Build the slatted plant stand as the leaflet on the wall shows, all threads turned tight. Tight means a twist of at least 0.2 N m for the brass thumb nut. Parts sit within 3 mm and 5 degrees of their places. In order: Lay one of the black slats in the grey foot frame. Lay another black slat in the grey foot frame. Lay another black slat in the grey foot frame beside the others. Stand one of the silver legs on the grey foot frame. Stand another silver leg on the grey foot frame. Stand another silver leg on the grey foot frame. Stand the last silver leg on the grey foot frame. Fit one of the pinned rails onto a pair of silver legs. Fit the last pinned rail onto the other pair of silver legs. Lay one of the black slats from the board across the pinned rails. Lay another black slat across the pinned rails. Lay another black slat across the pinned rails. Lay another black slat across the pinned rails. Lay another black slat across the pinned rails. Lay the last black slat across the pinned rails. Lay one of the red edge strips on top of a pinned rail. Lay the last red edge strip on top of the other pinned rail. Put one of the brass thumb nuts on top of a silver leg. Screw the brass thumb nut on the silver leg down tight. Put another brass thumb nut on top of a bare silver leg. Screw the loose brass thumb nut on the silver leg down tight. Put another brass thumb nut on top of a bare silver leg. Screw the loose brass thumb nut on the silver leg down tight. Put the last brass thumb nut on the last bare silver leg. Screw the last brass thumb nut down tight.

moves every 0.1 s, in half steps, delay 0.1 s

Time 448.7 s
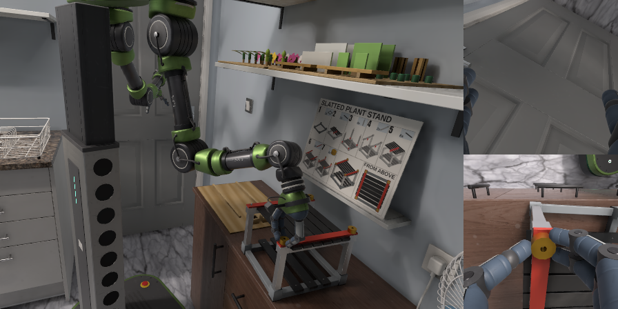C518 R541610421497600508459491591017t500483644i512517645m488517646e468575480 L381585737502588548426533442126t500575645i512426647m488426647e383554638

R497498497498650501500t500511496
R497498499499642503500t500508497i500494498m500492498
R497498497499602503500t500503499i500498499m500498499
R499498498499554503500t500499500i500501500m500501500
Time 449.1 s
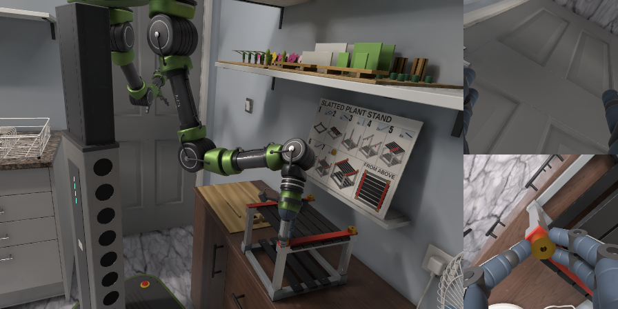C518 R541610421505600507550491586017t500483644i512517645m488517646e476572476 L381585737502588548426533442126t500575645i512426647m488426647e383554638

R499498498501520502500t500498500i500502500m500502500
R499498498500498500500t500497500i500503500m500503500
R499498498502454499500t500497500i500503500m500503500
R499500498502404499500i500503500m500503500
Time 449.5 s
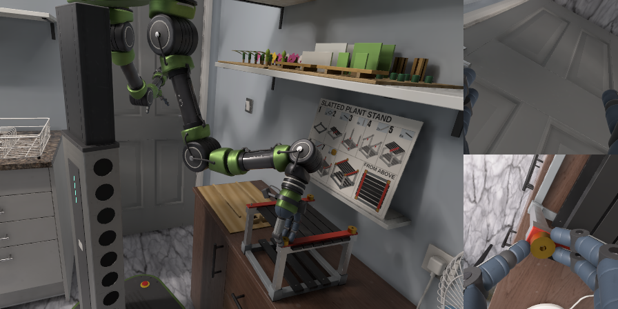C518 R541610421505600506561492578022t500480644i512519646m488519646e478572475 L381585737502588548426533442126t500575645i512426647m488426647e383554638

R501500497500370500500t500498500
R500500500499356498500t500502501i500497501m500496500
R502498499499354498500i500497501
R501498497499360498500t500503501i500496501
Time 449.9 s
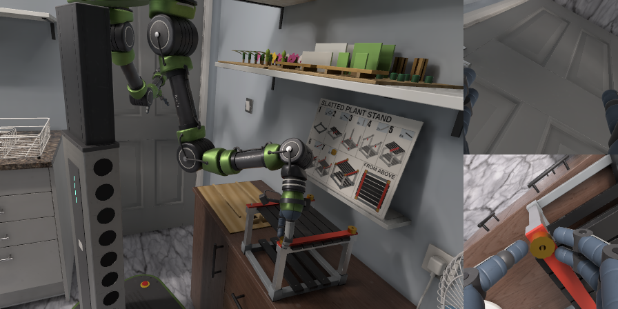C518 R541610421500600509502491600026t500478645i512521646m488521646e472574478 L381585737502588548426533442126t500575645i512426647m488426647e383554638

R501498497497400499500t500502500i500498500
R498500496497454499500t500508497i500494498m500495498
R497500497499530498500
R495500498500590500500t500504498i500497498m500496499
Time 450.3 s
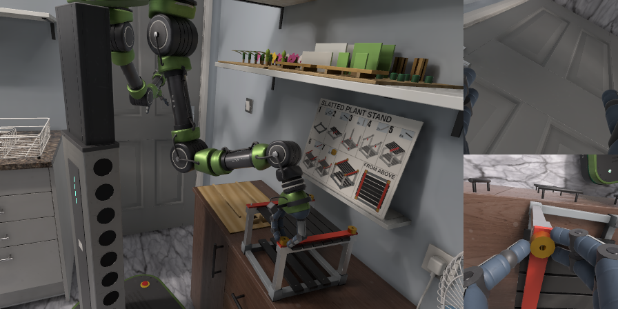C518 R542610421495600507442491581019t500481645i512518647m488518646e467576480 L381585737502588548426533442126t500575645i512426647m488426647e383554638

R495500498500630500500t500505499i500495499m500495499
R497500497500644500500t500506499m500494499
R497500497498648501500t500509497i500493498m500493498
R497498497498640501500t500507497i500495498m500494498
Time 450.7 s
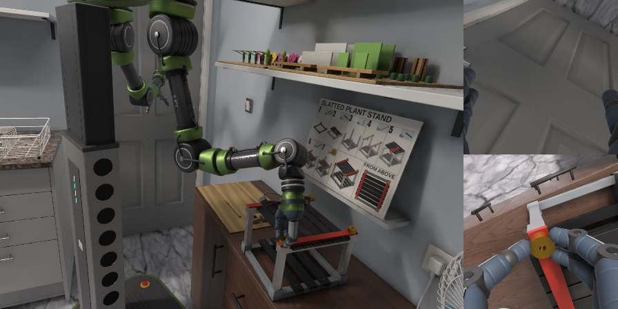C518 R541610421500600509500491600018t500482645i512517646m488517646e471574479 L381585737502588548426533442126t500575645i512426647m488426647e383554638

R497498497498602501500t500502499i500498499m500498499
Rt500499500i500501500m500501500
R499500498501520502500t500497500i500502500m500503500
R499500498501496502500t500496500i500504500m500504500
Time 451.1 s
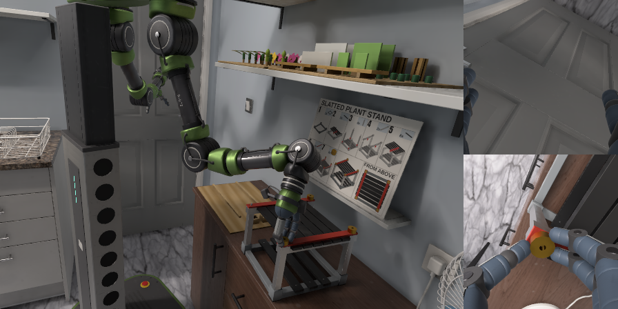C518 R541610421505600506561492579019t500481645i512518646m488518646e477572475 L381585737502588548426533442126t500575645i512426647m488426647e383554638

R499500498500452500500t500496500i500504500m500504500
R502500499502404499500i500504500
R502498499500370500500t500498500m500503500
R502498499500356500500t500503500i500496500m500496500
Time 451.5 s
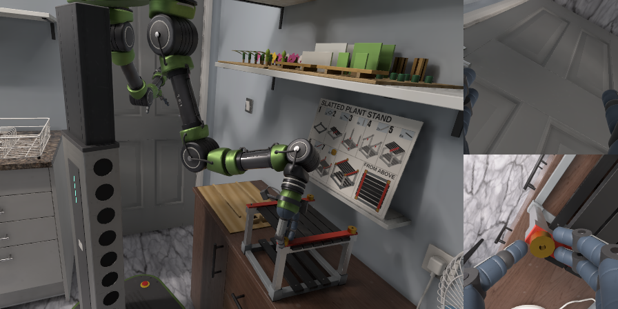C518 R541610421503600508542491590027t500477645i512522646m488521646e475573477 L381585737502588548426533442126t500575645i512426647m488426647e383554638

R499498498499354498500
R501498497499360498500
R500500496498400496500t500499500i500500501m500501500
R500500496498454496500t500506499i500495499m500496499
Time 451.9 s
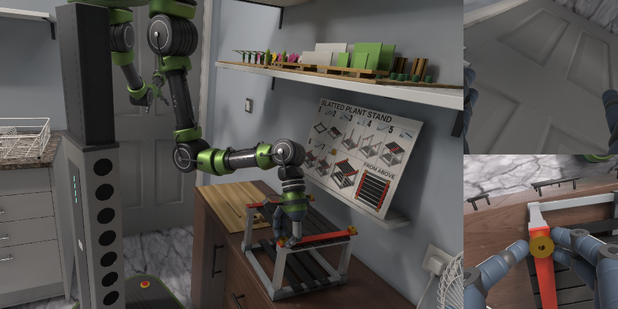C518 R541610421496600508460491591022t500480645i512519646m488518646e468575480 L381585737502588548426533442126t500575645i512426647m488426647e383554638

R497500497499530498500t500514495i500489496m500490497
R497500497500592500500t500520491i500483493m500484494
R497500497501630502500t500513494i500489495m500489496
R497498497500644500500t500511496i500489497m500490497
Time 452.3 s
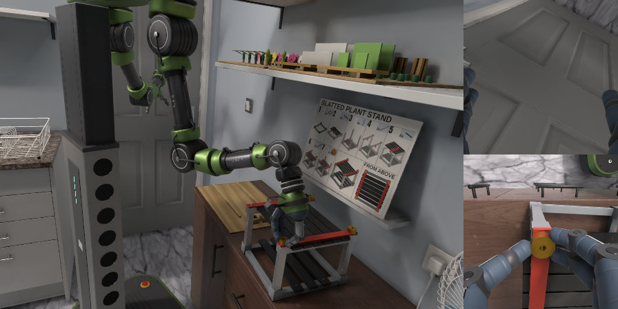C518 R541610421497600509469491595016t500484643i512517646m488516646e469575479 L381585737502588548426533442126t500575645i512426647m488426647e383554638

R495498498498648501500t500511496i500489496m500489496
R495498498498642501500t500509497i500491497m500492497
R497498497499602503500t500503499i500497499m500497499
R499498498499556503500t500499500i500501500m500501500
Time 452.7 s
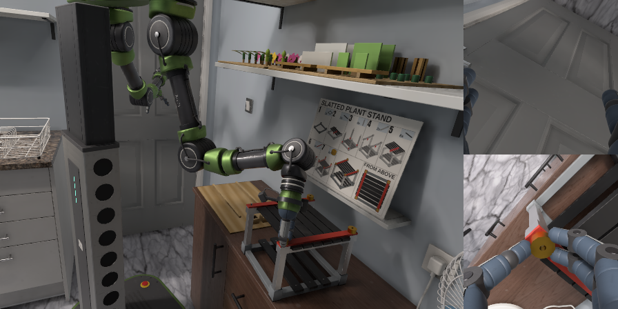C518 R541610421505600507550491586016t500483644i512516646m488516646e476573476 L381585737502588548426533442126t500575645i512426647m488426647e383554638

Rt500498500i500502500m500502500
Rt500497500i500504500m500503500
Rm500503500
hold
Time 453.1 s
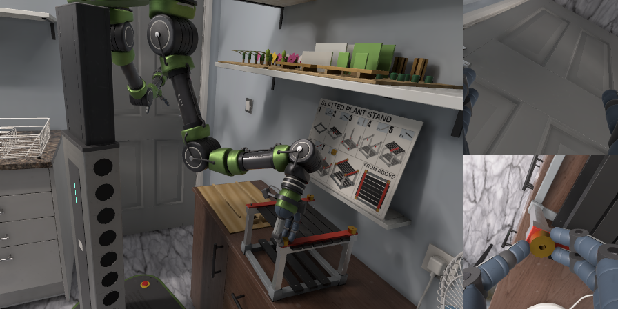C518 R541610421505600506562492578021t500480644i512519646m488518646e478572475 L381585737502588548426533442126t500575645i512426647m488426647e383554638

Rt500498500i500503500m500503500
Rt500497501i500503500m500503500
R499500498500474500500t500497501
R499500498502428499500
R499500498502384499500t500498501m500501501
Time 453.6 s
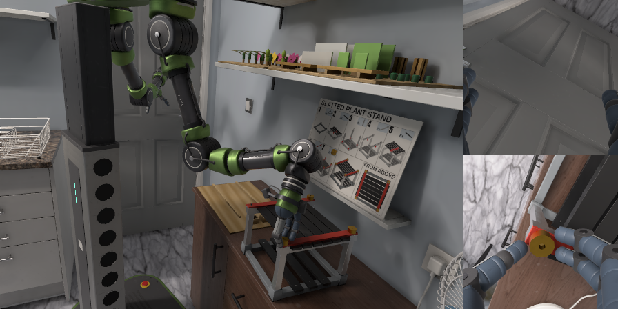C518 R541610421504600507556492582029t500477645i512523646m488523646e476572476 L381585737502588548426533442126t500575645i512426647m488426647e383554638

R499500498500360500500
R500498500499354498500t500504500i500496500m500496500
R500498500499354498500t500505500m500495500
R501498497498378496500t500505500i500496500m500495500
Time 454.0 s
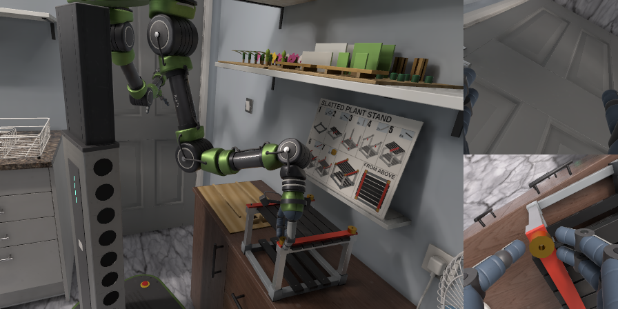C518 R541610421498600509480490597028t500477645i512522646m488522647e469575480 L381585737502588548426533442126t500575645i512426647m488426647e383554638

R501500497497424497500t500505500i500496500m500495500
R498500496499486498500t500504500i500496500m500496500
R497500497500544500500t500501500i500500501m500499500
R497500497500584500500t500509496i500493497m500493497
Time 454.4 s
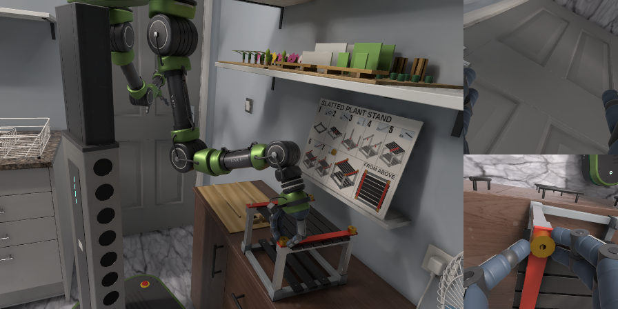C518 R541610421495600507442492581020t500481646i512519647m488517647e467576480 L381585737502588548426533442126t500575645i512426647m488426647e383554638

R497500497500604500500t500518492i500487495m500486495
R497500497500610500500t500520491i500485494m500485494
R497498497500612500500m500485494
R497498497499612503500t500517492
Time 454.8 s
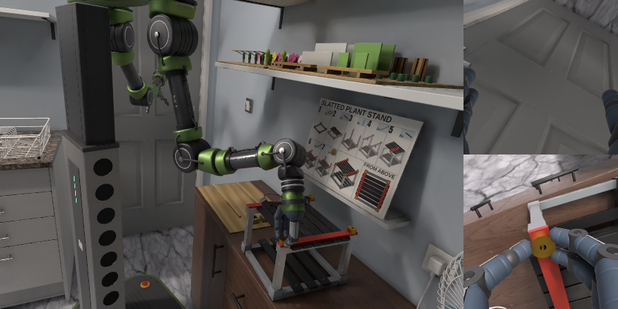C518 R541610421500600509492491599016t500484644i512517646m488516646e470575479 L381585737502588548426533442126t500575645i512426647m488426647e383554638

R497498497499612503500
R497498499499592503500t500509497i500493498m500493498
R497498499500558500500t500500501i500499500m500500501
R497498499500526500500t500498500i500502500m500502500
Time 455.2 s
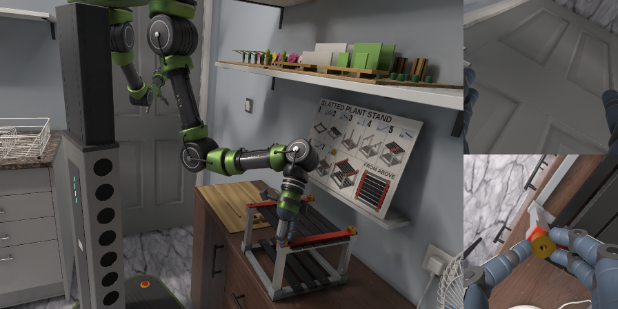C518 R541610421504600507553492584016t500484644i512517646m488516646e476572476 L381585737502588548426533442126t500575645i512426647m488426647e383554638

Rt500497500i500503500m500503500
Rt500497499i500504499m500503499
Rt500496500i500505500m500505500
Rt500496500m500505500
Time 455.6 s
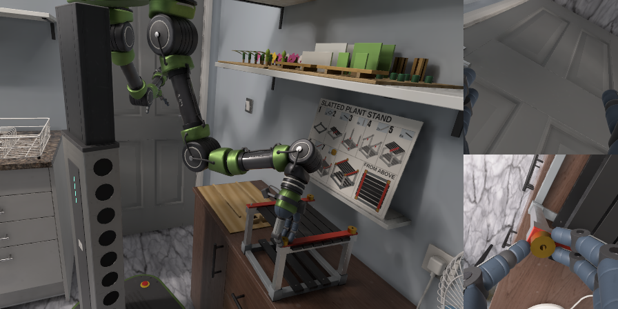C518 R541610421505600506562492578023t500480644i512520646m488519646e478572475 L381585737502588548426533442126t500575645i512426647m488426647e383554638

Rt500496501
hold
hold
R502498499500452500500
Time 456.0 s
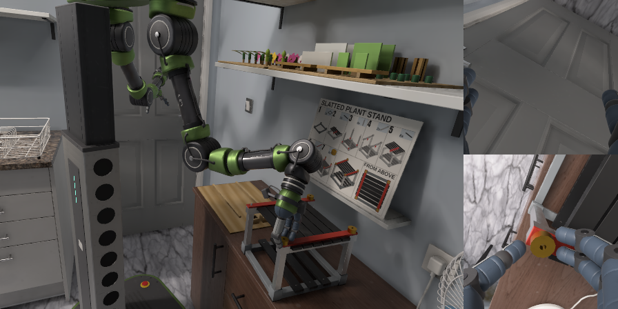C518 R541610421505600507562492578031t500476645i512524646m488524646e478572475 L381585737502588548426533442126t500575645i512426647m488426647e383554638

R504498498500402500500
R504500498500364500500
R500500500499354498500
R500498500499352498500
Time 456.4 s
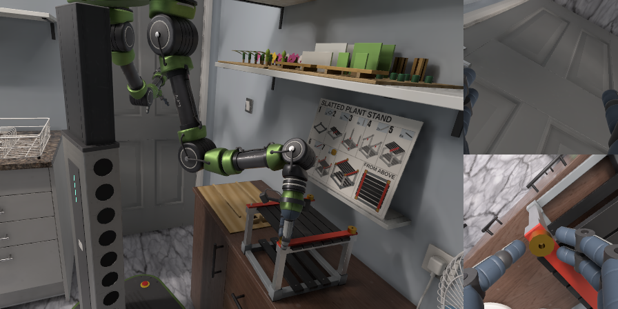C518 R542610421500600509512491599031t500475645i512524646m488524646e474574477 L381585737502588548426533442126t500575645i512426647m488426647e383554638

R500498500499360498500
R501498497499400498500
Rt500504500i500497500m500496500
Rt500511500i500489500m500488500
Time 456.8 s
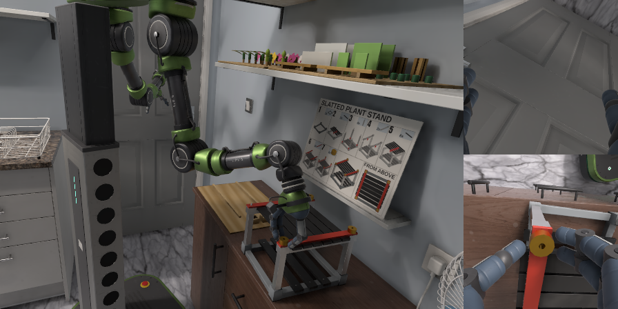C518 R542610421495600507442491581031t500475645i512524646m488524646e467576480 L381585737502588548426533442126t500575645i512426647m488426647e383554638

R497500499499496498500t500511500
R497500499t500503499i500498500m500498499
Rt500509495i500493497m500494497
Rt500519489i500485493m500487493
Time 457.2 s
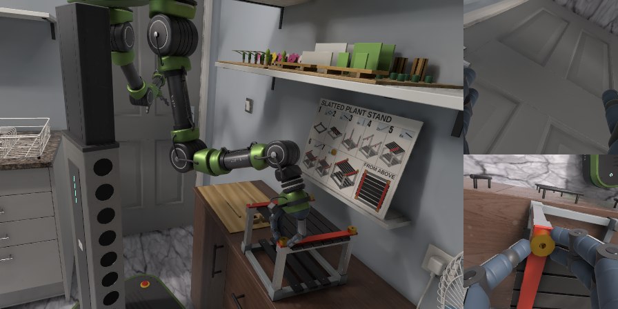C518 R542610421495600506439492579019t500482646i512519647m488517647e466576480 L381585737502588548426533442126t500575645i512426647m488426647e383554638

R499500498500506500500t500524487i500481491m500482492
R499498498500528500500i500481492
R497498497500554500500t500520491i500482493m500484494
R497498497500572500500t500515494i500486495m500489496
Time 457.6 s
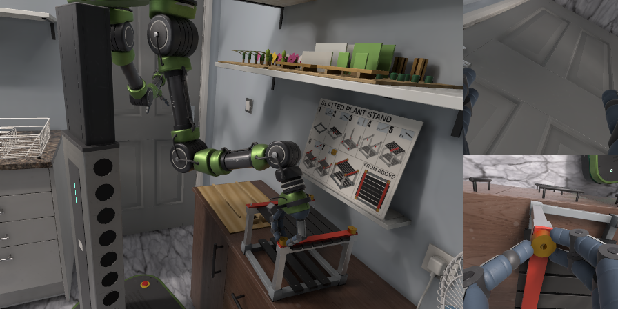C518 R542610421496600507446492584015t500485643i512518646m488515645e466576480 L381585737502588548426533442126t500575645i512426647m488426647e383554638

R497498497500580500500t500517493i500484494m500487495
R497498497500582500500t500520491i500482493m500485494
R497498497500578500500t500523489i500480492m500483493
R497498499500556500500
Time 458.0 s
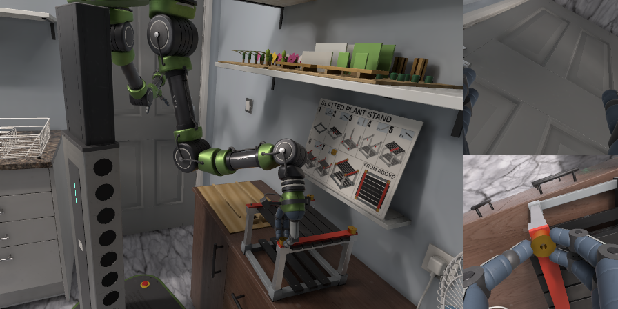C518 R541610421500600508495492600015t500484644i512517646m488515645e470575479 L381585737502588548426533442126t500575645i512426647m488426647e383554638

hold
hold
hold
hold
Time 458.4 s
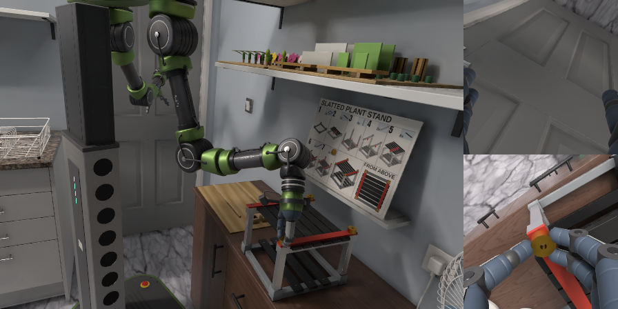C518 R541610421501600508507492599014t500485644i512517646m488515645e472574479 L381585737502588548426533442126t500575645i512426647m488426647e383554638

R497498499500526500500
R497498499500546500500
R497498499500542500500
R499498498500524500500
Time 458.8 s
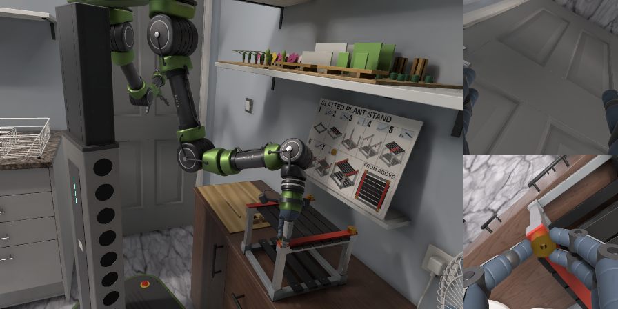C518 R541610421502600508522492597014t500484644i512517646m488515645e473574478 L381585737502588548426533442126t500575645i512426647m488426647e383554638

R499498498500510500500
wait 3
Rt500512495i500489496m500491497
Rt500499500i500499500m500499500
Rt500499500i500501500m500501500
Rt500498500i500503500m500502500
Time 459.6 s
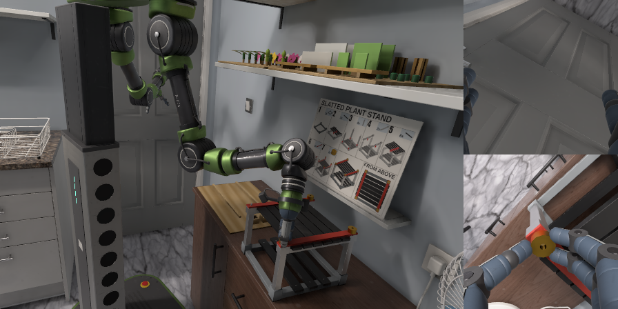C518 R541610421503600508528492596018t500482644i512518646m488516646e474574478 L381585737502588548426533442126t500575645i512426647m488426647e383554638

Rt500497500i500504500m500503500
Ri500503500m500503500
hold
Rt500498500m500503500
Rt500497501i500501500m500504500
Rt500497501i500502500
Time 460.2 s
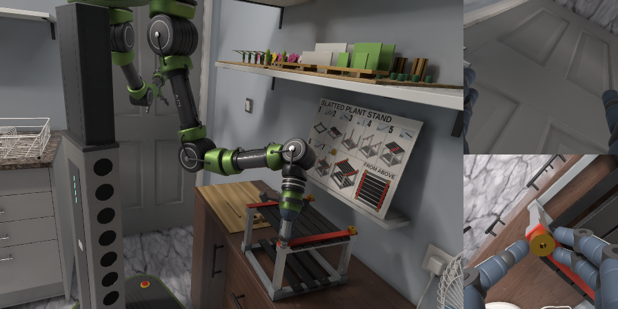C518 R541610421503600508529492595025t500479644i512522646m488520646e474574477 L381585737502588548426533442126t500575645i512426647m488426647e383554638

Rt500497501
Rm500502501
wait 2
R497482499
R499466503m500499500
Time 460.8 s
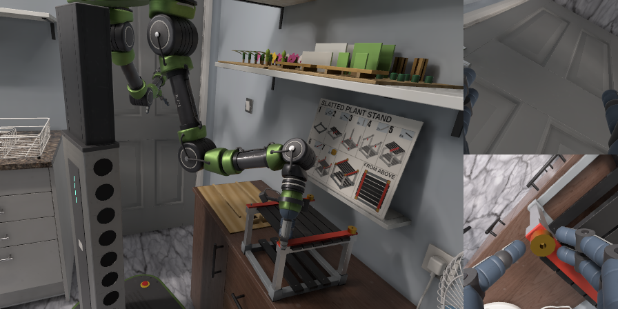C518 R541610421503600508529492595031t500476645i512524646m488524647e474573477 L381585737502588548426533442126t500575645i512426647m488426647e383554638

R499458518500494500500t500503499i500498500m500497499
R501462541500488500500t500501501m500498500
R505462573500480500500t500503499m500497499
R507462602498474501500t500499500i500501500m500501500
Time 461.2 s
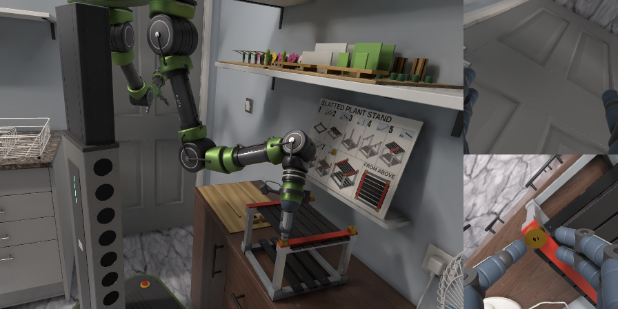C518 R541604423502600508526492596029t500477645i512523646m488522646e474574478 L381585737502588548426533442126t500575645i512426647m488426647e383554638

R509464621498470501500t500499500i500500501m500501500
R509472630498468501500
R510482632500468500500
R510492632500468500500
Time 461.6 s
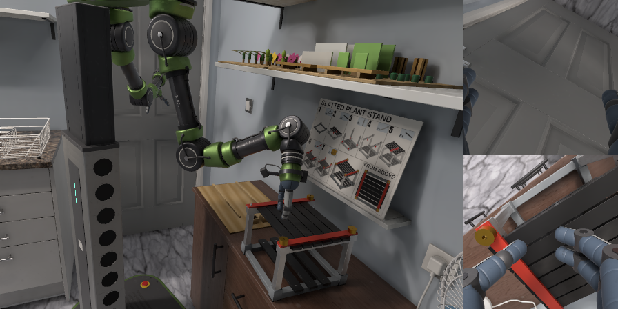C518 R543598443501600506510494599029t500476645i512523647m488523646e470575485 L381585737502588548426533442126t500575645i512426647m488426647e383554638

R511500631500468500500
R511508631500470500500
R513518630500470500500
R513526630500470500500
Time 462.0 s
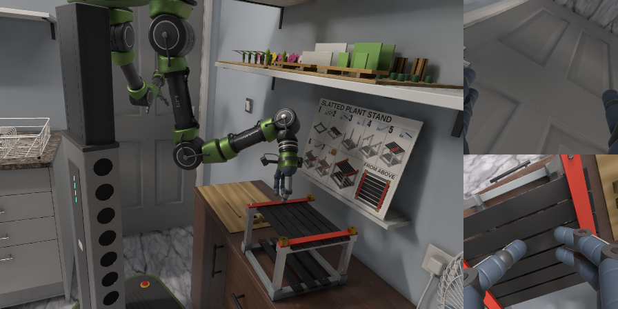C518 R545598466500600505491495599029t500476645i512522647m488523646e466577491 L381585737502588548426533442126t500575645i512426647m488426647e383554638

R512534628500470500500
R513540626500470500500
R514546623500470500500
R515552620500470500500
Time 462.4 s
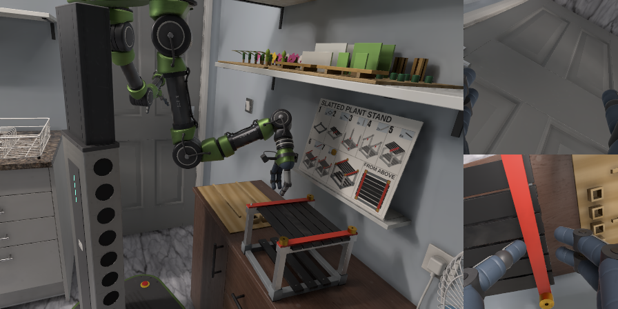C518 R548604491498600503471496596029t500476645i512522647m488523646e463577495 L381585737502588548426533442126t500575645i512426647m488426647e383554638

R515558619501470497500
R514564617501470497500
R512570613501468497500
R511572611499468498500
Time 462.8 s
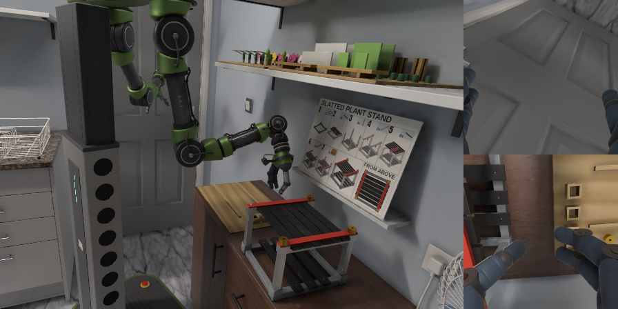C518 R551614512499600502454497589029t500476645i512522647m488523646e464577499 L381585737502588548426533442126t500575645i512426647m488426647e383554638

R510574610499468498500
R509574610499468498500
R506576609502468499500
R505576608502466499500
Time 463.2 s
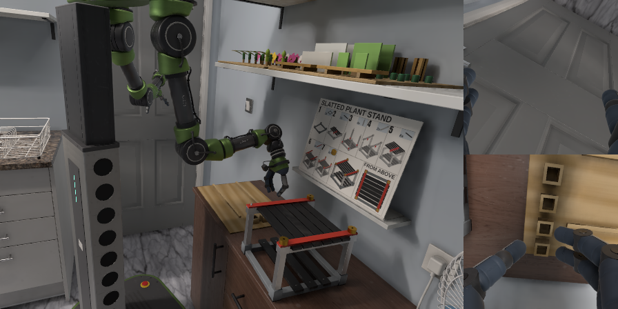C518 R552626529499600501440499580029t500476645i512522647m488523646e466576502 L381585737502588548426533442126t500575645i512426647m488426647e383554638

R502576607501466497500
R501574603501468497500
R500568592501472497500
R499558575501476497500
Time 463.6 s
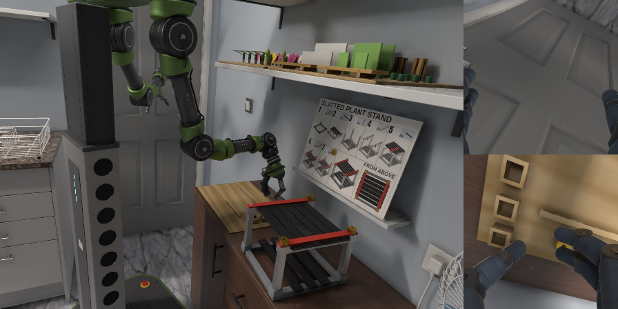C518 R553641550499600500424499565029t500476645i512522647m488523646e472574511 L381585737502588548426533442126t500575645i512426647m488426647e383554638

R499542547502484499500
R499528522
R500514504
hold
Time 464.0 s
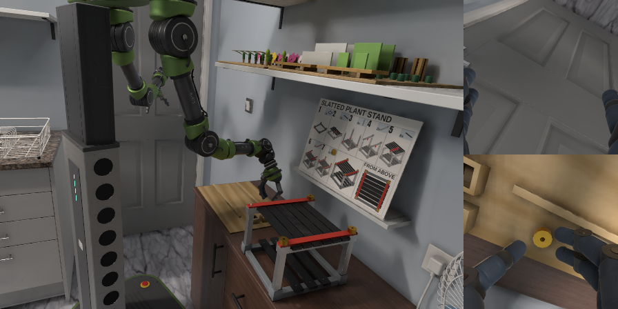C518 R553647558500600500419500558029t500476645i512522647m488523646e474572514 L381585737502588548426533442126t500575645i512426647m488426647e383554638

hold
hold
hold
hold
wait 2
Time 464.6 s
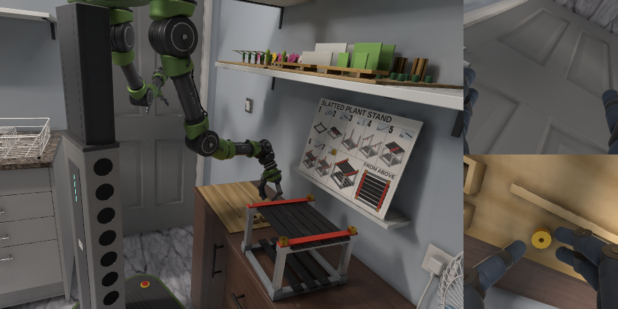C518 R553648558500600501419499558029t500476645i512522647m488523646e474572514 L381585737502588548426533442126t500575645i512426647m488426647e383554638

R500498496
hold
hold
R501500497
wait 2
R503510503
R508520507
R508528507
